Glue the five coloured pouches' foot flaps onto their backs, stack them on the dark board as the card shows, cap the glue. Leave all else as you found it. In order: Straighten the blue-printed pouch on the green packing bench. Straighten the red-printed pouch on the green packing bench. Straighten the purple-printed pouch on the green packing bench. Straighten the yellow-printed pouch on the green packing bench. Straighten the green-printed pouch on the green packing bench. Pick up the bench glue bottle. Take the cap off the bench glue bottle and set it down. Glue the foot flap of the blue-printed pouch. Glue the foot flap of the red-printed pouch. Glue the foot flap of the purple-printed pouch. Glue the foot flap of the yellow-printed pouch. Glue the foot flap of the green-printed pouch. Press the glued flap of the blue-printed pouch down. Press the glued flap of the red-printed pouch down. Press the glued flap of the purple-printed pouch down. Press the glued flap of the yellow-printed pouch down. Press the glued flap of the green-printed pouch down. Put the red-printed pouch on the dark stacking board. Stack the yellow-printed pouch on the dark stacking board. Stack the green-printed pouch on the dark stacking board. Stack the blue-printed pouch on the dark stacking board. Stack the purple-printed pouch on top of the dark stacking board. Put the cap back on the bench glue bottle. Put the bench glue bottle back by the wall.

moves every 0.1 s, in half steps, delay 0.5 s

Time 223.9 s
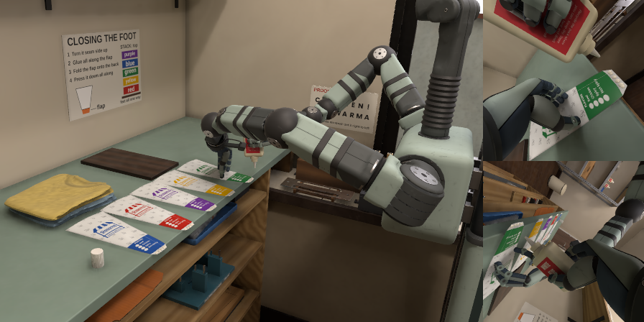C520 R512601568406531512485494401022t513519605i518554606m504553605r489553602e609543606 L492629571500600501481501402040t513487605i517435605m503435605r489434602e529567490

Lt501501500
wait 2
Rt499528490i499484494m500491496r500498499 L498506498
Rt499524492i499486496m500492497r500498500 L494506501
Rt499522493i500488496m500493497 L492506501
R500498498t499520495i500489497m500493498r500498500 L490504501t498500500
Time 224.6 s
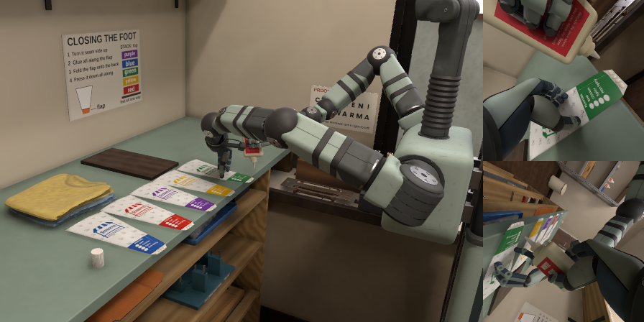C520 R511601568406531512485494401022t513519605i518554606m504553605r489553602e609543606 L492629571500600501481501402040t513487604i517435605m503435605r489434602e529567490

Rt499518496i500490497m500494498 L494498499
Rt499517496i499491497 L498488498t496499500
Rt500517496 L500460498502496500500
Rt500516496i499492498m500495498 L502438498502494500500t499499500
L504454496500496500500
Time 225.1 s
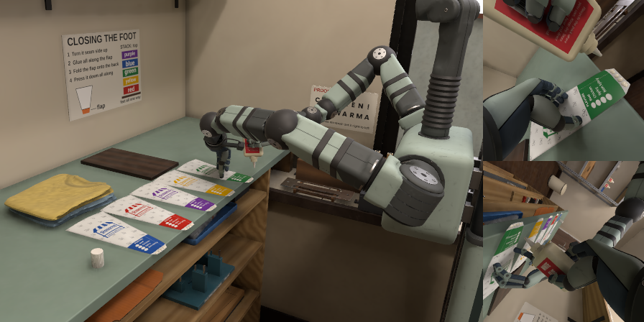C520 R511601568406531512485494401022t512519605i518554606m503554606r489554603e609543606 L491629572500600501481501402041t516488605i517435605m503435605r489434602e529569492

hold
Rt500515497
hold
L502498496
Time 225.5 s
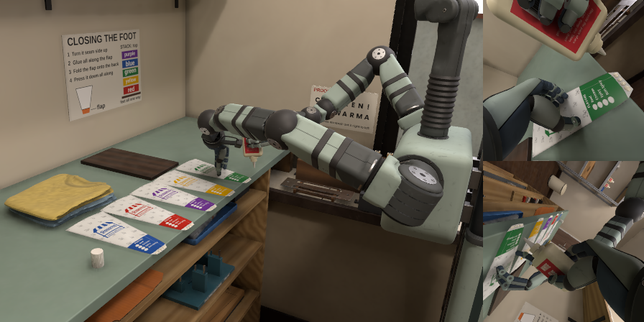C520 R511601568406531512485494401023t512518605i518554606m503554606r489554603e609543606 L490625572500600502482502402040t512487604i517435605m503435605r489434602e530568492

B499506500
B498516500
B497527499
B496538500
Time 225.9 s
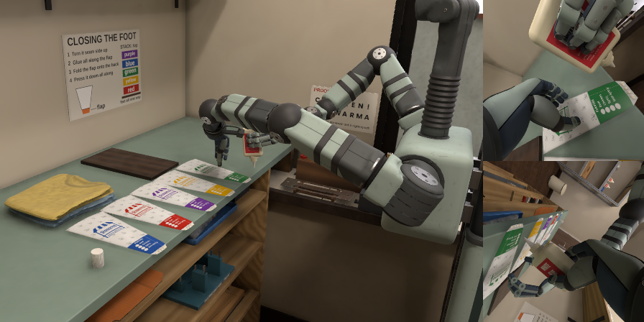C520 R511601568406531512485494401023t512518605i518554606m503554606r489554603e609543606 L490620572500600501484501401040t512487604i517435605m503435605r489434602e530565492

B495547500
B494554500
Ri500493498 B493560499
Rt501515497 B493563499
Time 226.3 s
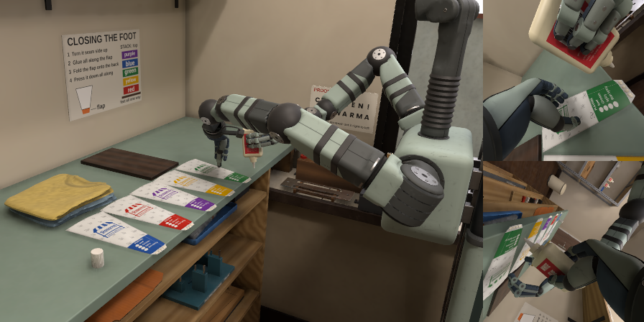C520 R511601567406531512485493401023t512518605i518554606m503554606r489553603e608542603 L490620570500600501483501401040t512487604i517435605m503435605r489434602e530565489

B493566499
B492566500
B493563500
B493559500
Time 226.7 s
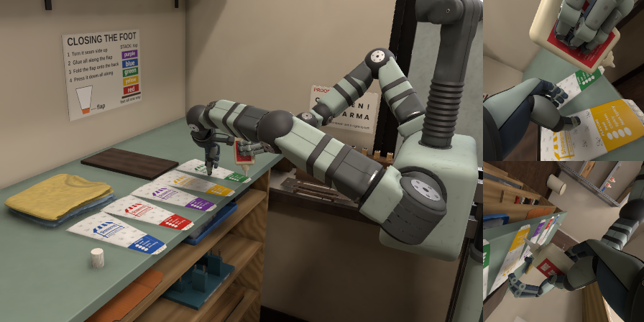C520 R504601547406531512485494401023t512518605i518554606m503554606r489553603e602542585 L483620551500600501483501401040t512487604i517435605m503435605r489434602e524565470

B494553499
B495545499
B496536500
B497526500
